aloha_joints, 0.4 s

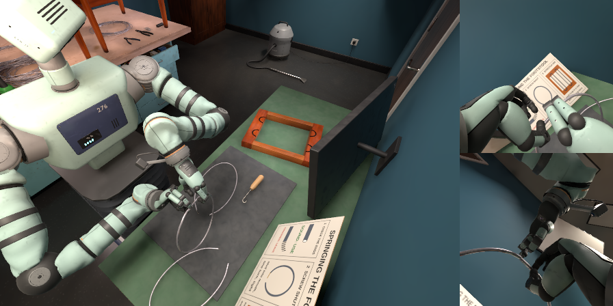R joints 52 31 -76 113 -39 -104 126, 488 -22 300, 99 8 -8, 7 2 100, 0, tips 15 32 90, 16 42 92, 6 36 57. L joints 68 26 -41 117 82 -138 123, 483 8 309, 15 -10 -98, -99 3 -15, 9, tips 14 -24 91, 15 -54 92, 5 -37 62. Torso joints 262. Base. Camera 720 -182 834, -37 54 -76, 82 58 1
[1.195, 0.445, -0.722, 2.035, 1.425, -2.414, 2.141, 0.11, 0.014, -0.024, 0.091, 0.015, -0.054, 0.092, 0.005, -0.037, 0.062, 0.915, 0.550, -1.332, 1.974, -0.686, -1.821, 2.199, 0.00, 0.015, 0.032, 0.090, 0.016, 0.042, 0.092, 0.006, 0.036, 0.057, 0.262, 0.000, 0.000, 0.000]

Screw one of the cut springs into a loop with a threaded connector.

[1.170, 0.440, -0.768, 2.059, 1.238, -2.353, 2.084, 0.11, 0.014, -0.024, 0.091, 0.014, -0.055, 0.092, 0.005, -0.037, 0.062, 0.917, 0.562, -1.270, 2.039, -0.540, -1.782, 2.128, 0.00, 0.016, 0.037, 0.087, 0.017, 0.039, 0.090, 0.005, 0.036, 0.058, 0.262, 0.000, 0.000, 0.000]
